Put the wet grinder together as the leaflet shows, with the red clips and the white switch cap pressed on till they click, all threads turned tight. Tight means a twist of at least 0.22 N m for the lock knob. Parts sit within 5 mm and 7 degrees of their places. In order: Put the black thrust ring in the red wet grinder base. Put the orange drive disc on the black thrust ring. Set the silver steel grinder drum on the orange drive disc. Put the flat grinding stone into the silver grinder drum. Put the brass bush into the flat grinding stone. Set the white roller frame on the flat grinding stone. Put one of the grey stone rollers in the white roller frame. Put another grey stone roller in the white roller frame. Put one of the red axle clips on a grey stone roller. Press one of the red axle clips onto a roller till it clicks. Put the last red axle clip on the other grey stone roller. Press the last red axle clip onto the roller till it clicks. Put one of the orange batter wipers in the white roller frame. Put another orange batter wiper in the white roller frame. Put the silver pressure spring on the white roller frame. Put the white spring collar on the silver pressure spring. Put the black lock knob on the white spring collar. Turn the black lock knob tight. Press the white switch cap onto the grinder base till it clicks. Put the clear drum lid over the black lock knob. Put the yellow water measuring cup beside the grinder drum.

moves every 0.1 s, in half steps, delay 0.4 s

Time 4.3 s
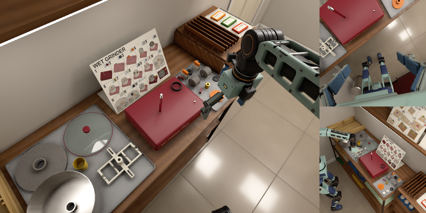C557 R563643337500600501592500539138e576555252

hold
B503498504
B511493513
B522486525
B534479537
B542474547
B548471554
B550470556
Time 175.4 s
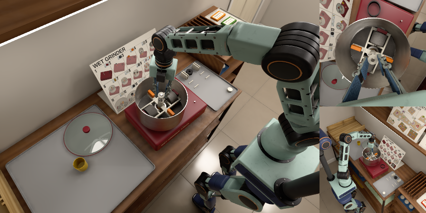C557 R512674376500600500598500478031e573569323

R500500500500500500513
hold
hold
hold
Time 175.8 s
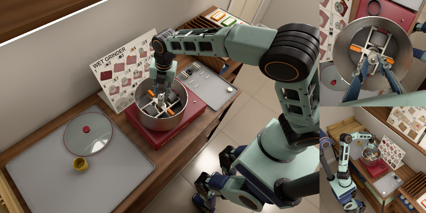C557 R512676376500600500598500478031e572569324

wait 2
R500484500
R500468500
R503456506500498500500
R508456517500494500503
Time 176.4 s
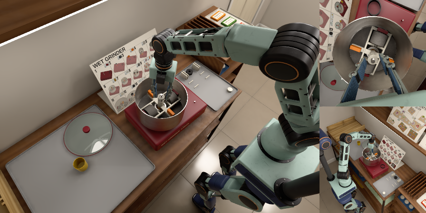C557 R512676376500600500598500478044e572569324

R524470544500480500500
R539490568500464500504e506500531
R550500590498448500500
R553504598498436500500
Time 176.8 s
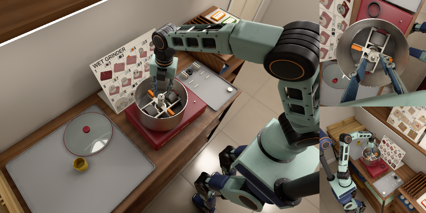C557 R512670377500600500598500479044e574568324

R551510596500430500500
R552518592500428500503
R547526585500428500500
R545536583500428502500
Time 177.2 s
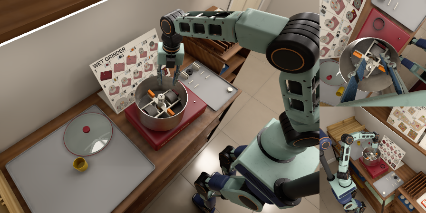C557 R520666390500600500600500504048e576567330

R545550581502428502500
R545560581502428500503
R545570581500426500500
R545576583500428502500
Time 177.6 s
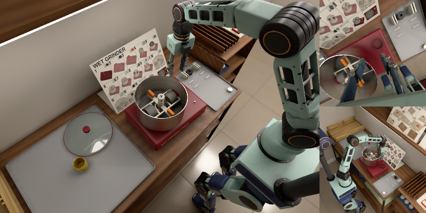C557 R531670410500600499584500554051e578569343

R547578583502430502500e504546573
R545578583502434502500
R545580583502438500500
R547578585502442500503
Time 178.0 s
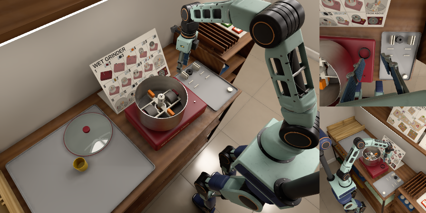C557 R540682428500600499544500590054e578575359

R543572579502452502500
R539566570502462502500
R527550550502476502500
R514530530502488500500
